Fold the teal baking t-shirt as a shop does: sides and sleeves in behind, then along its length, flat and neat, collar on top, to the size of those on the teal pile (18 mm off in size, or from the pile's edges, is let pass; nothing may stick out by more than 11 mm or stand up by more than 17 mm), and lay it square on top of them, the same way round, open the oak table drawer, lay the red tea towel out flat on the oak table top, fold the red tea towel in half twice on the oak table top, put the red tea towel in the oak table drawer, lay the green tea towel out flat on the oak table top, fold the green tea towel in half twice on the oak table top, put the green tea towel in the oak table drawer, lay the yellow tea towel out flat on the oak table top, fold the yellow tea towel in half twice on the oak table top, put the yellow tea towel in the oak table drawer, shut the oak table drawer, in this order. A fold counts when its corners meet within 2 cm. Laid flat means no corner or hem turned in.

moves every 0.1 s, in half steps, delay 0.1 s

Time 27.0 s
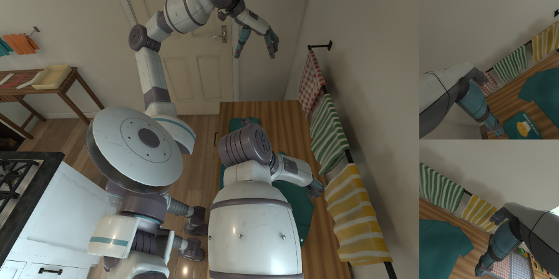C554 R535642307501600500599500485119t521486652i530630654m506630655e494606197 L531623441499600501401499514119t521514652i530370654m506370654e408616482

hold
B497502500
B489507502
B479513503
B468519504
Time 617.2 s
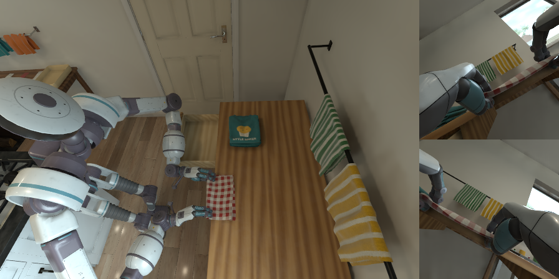C554 R464775326589546503546411501004t521548651i530573654m505572654e368732223 L466777376587545481456589510004t522450650i529427654m506425654e406729494

R497496501500500496500m501495498 L496498500498500496500t501491497i500510497
R498496499i499490496e506496499 L497498501t501490497m500504499
R498494499 L499496502i500510497m500504499
R500494500 L499496502m500505499
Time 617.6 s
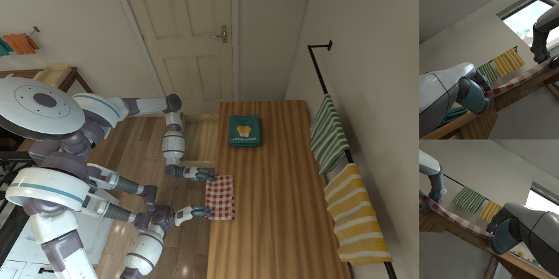C554 R463774326590544503544410501003t520549651i530572654m506572654e369732223 L466777376588543481458590509002t522450651i530428654m506427654e406729493

R500496500i500490497 L497496501t501490496i500511496m500505498
Lt501489496
hold
hold
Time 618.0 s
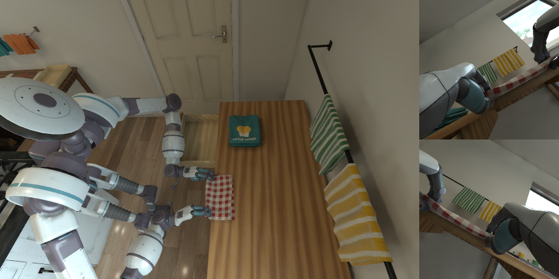C554 R463773326590544503544410501002t520549651i530572654m506572654e369732222 L465776376588543481458590509001t523449651i530428654m506427654e406729494

R500494500500500507500 L503494499503500507500
R502486501500500514500 L503486499503500514500e508480510
R503476499499500523500 L503476499505500522500e511468516
R504470500498500529500 L503470499508500529500e508464522
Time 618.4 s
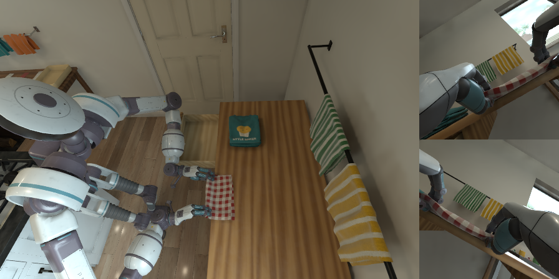C554 R463772326586550503550414501002t520549651i530572654m506572654e369730221 L466774376585549481452587510001t523449651i530428654m506428654e407727495

R504464500498500532500 L504464500507500530500e509460523
R504464500498500532500 L503464499506500532500e514460519
R504464500498500532500 L504464500507500533500e515458517
R504464500498498532500 L506462499508500531500e517456514
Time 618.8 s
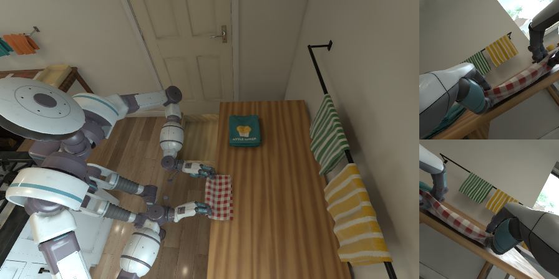C554 R464765326572569502569428502002t520549651i530572654m506571654e371723217 L466768376571569485433573514001t523450651i530428654m506428654e409719499

R506460499499498531500 L506458499507500530500e521454509
R506458499500500533500 L506458499506500532500e523452508
R507458500500500533500 L506458499507500533500e526452505
R509456501498500532500 L507454497507500533500e529450502
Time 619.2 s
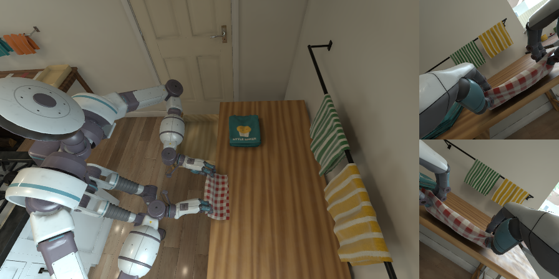C554 R464757326554584502584446502002t520549651i530572654m506571654e376714215 L467760376553584489418555517001t523450651i530429654m506428654e413709501

R507454500498500532500 L507454497506500532500e530448498
R507454500497500534500 L506454499507500530500e530446498
R510454499497500534500 L507454500508500531500
R510456499500500533500 L508456498507500533500
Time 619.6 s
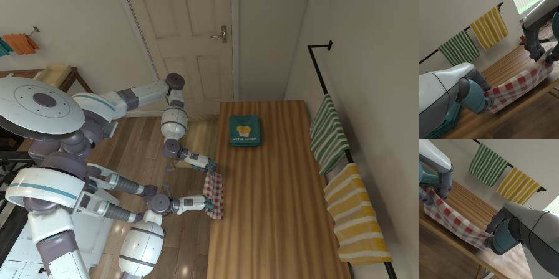C554 R465748326532595501595468503002t520549651i530571654m506571654e385704214 L467751376533594493408534520001t523450651i530429654m506428654e419698501

R510456499500500533500 L508456498507500533500
R510456499498500532500 L508454498507500533500
R509458501498500529500 L508458498507500530500e527452491
R508464498500500526500e534464510 L507464500505500525500e522458488
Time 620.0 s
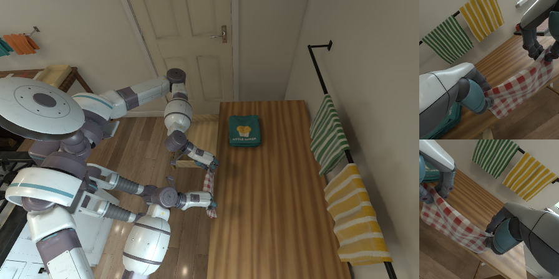C554 R466739326509600501600491503002t520549651i530571654m506571654e393696216 L468741376510600498403510521001t523450651i530429654m506428653e425689499

R506472499499500521500 L506472499504500519500
R504480500499500513500 L506478499503500514500
R503490499500500507500
hold
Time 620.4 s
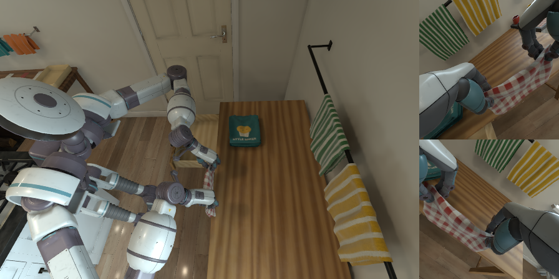C554 R467734326496600500600504503002t520549651i530571654m506571654e399690218 L469736376497600501402497521001t523450651i530429654m506428653e429682496

hold
hold
hold
hold
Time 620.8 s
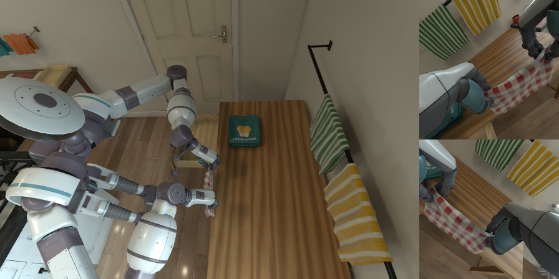C554 R467734326496600501600504503002t520549651i530571654m506571654e399690218 L469736376497600501402497521001t523450651i530429654m506428653e429682496

B500501500
B499503500
B499507500
B498511500
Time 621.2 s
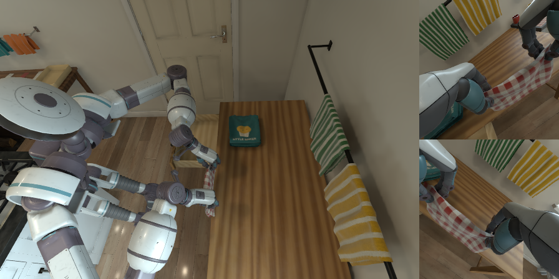C554 R467734327496600501600504503002t520549651i530571654m506571654e399690218 L469736377497600501402497521001t523450651i530429654m506428653e429682497

B498515500
B497518501
B497521501
B496523500
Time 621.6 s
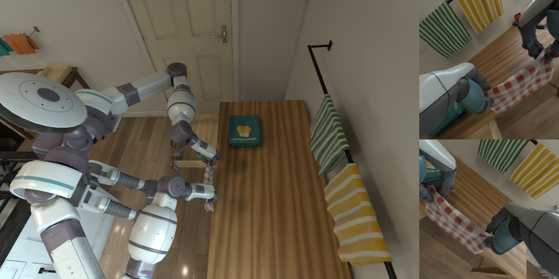C554 R466734334496600501600504503002t520549651i530571654m506571654e398690224 L468736384497600501402497521001t523450651i530429654m506428653e429682503

B496526500
B495529501
B495532501
B495533500
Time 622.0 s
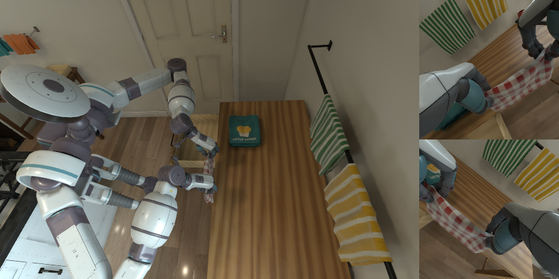C554 R466734346496600501600504503002t520549651i530571654m506571654e398690236 L468736396497600501402497521001t523450651i530429654m506428653e428682514

B494535500
B494537501
B494538501
B494538501
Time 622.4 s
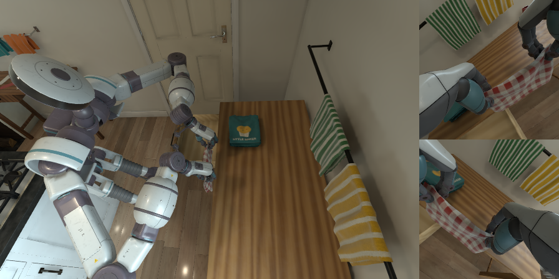C554 R464734364496600501600504503002t520549651i530571654m506571654e397690256 L466736414497600501402497520001t523450651i530429654m506428653e426682534

B494539500
B494539500
R500500500 B493539501
B493538501
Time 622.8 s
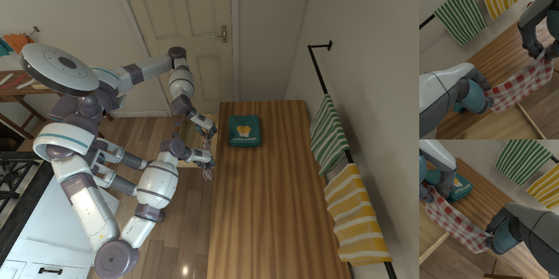C554 R463734379496600500600504503002t520549651i530571654m506571654e396690268 L465736429497600501402497520001t523450651i530429654m506428653e425682547

B494538501
B494537501
L500500500 B494535501
B495533500
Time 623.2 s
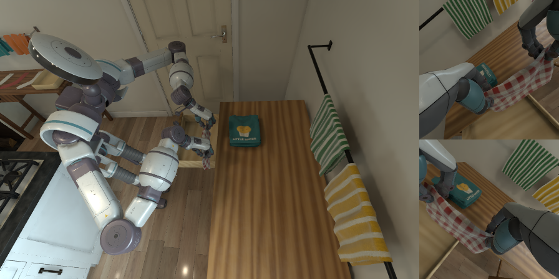C554 R462734398496600500600504504002t520549651i530571654m506571654e395690289 L464736448497600501402497520001t523450651i530429654m506428653e423682568

B495531500
B495529500
B496527501
B497524501
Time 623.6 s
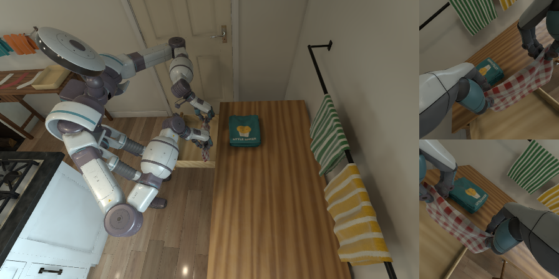C554 R461734410496600500600504504002t520549651i530571654m506571654e394690299 L463736460497600501402497520001t523450651i530429654m506428653e422682578

B497521500
B497517500
B497514500
B498510500
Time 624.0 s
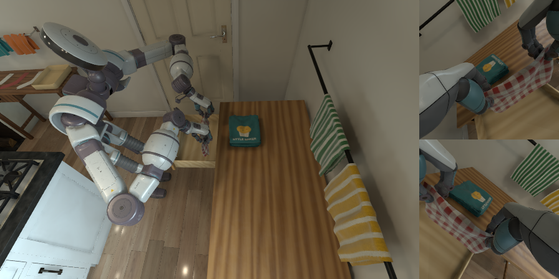C554 R461734419496600500600504504002t520549651i530571654m506571654e394690310 L462736469497600500402497520001t523450651i530429654m506428653e421682589

B499507500
B500504500
B496504500
L501500498 B486508500
